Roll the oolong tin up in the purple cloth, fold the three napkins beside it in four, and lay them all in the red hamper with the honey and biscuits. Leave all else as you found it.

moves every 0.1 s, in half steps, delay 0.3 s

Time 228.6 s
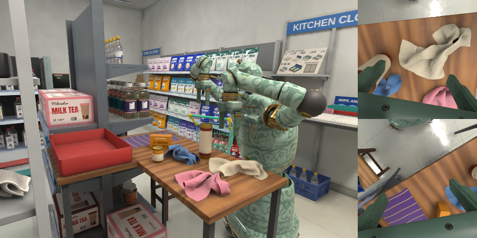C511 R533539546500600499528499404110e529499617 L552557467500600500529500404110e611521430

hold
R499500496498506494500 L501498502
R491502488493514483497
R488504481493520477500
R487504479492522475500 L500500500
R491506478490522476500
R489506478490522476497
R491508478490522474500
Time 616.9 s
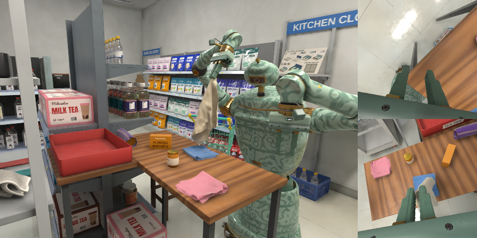C511 R539502504455584469451506587009e530490577 L585561413500600500409500542029e654531416

R555502433
R558502434497502499500
R560502433497502497500
R555504437499502496500
R536502460
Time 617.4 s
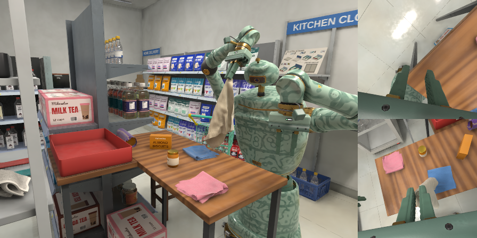C511 R554502485456584469454508588009e542488558 L585561413500600500409500542029e654531416

R515500488498500501500
hold
hold
R500498500 L502498499
hold
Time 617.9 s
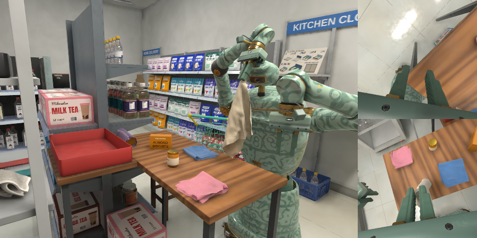C511 R563503474457585469455509589009e554489546 L585561413500600500409500542029e654531416

hold
hold
hold
hold
hold
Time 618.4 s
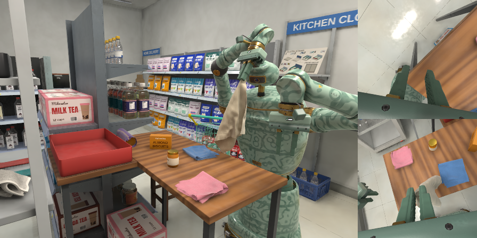C511 R563503474457585469455509589009e554489547 L585561413500600500409500542029e654531416

hold
hold
hold
hold
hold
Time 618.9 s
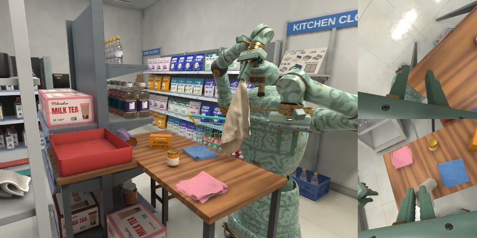C511 R563503474457585469455509589009e554489547 L585561413500600500409500542029e654531416

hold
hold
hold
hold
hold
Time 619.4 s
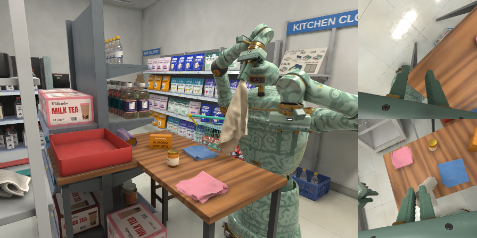C511 R563503474457585469455509589009e554489547 L585561413500600500409500542029e654531416

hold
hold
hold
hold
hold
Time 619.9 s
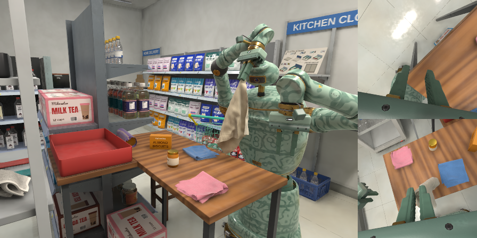C511 R563503474457585469455509589009e554489547 L585561413500600500409500542029e654531416

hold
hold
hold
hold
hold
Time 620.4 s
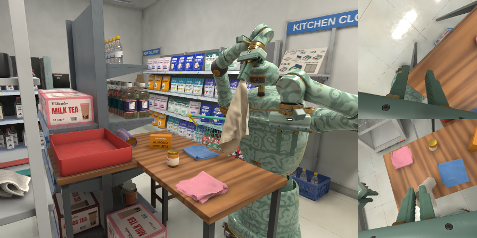C511 R563503474457585469455509589009e554489547 L585561413500600500409500542029e654531416

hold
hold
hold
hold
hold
